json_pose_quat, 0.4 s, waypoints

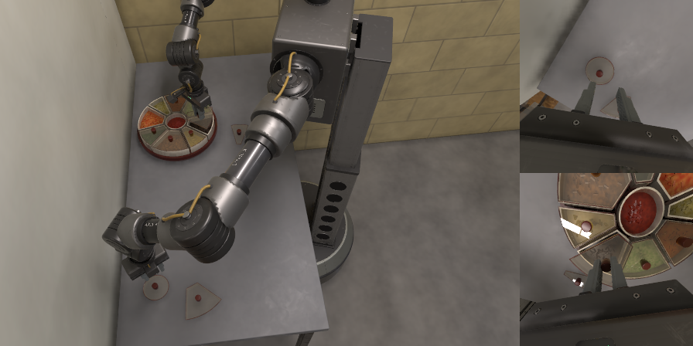R 425 -3 109, 0 0 -100, 84 -54 0, 16. L 390 601 117, 1 0 -100, -69 -72 -1, 38. Base. Camera 8 934 1257, 11 -53 -84, -98 -19 0
{"right": {"position": [0.425, -0.003, 0.109], "rotation": [0.001, 0.878, 0.478, -0.002], "gripper": 0.016}, "left": {"position": [0.390, 0.601, 0.117], "rotation": [0.001, -0.927, 0.375, -0.004], "gripper": 0.038}, "base": [0.000, 0.000, 0.000]}

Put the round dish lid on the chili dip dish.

{"right": {"position": [0.427, -0.006, 0.090], "rotation": [0.000, 0.878, 0.478, -0.001], "gripper": 0.000}, "base": [0.000, 0.000, -0.001]}
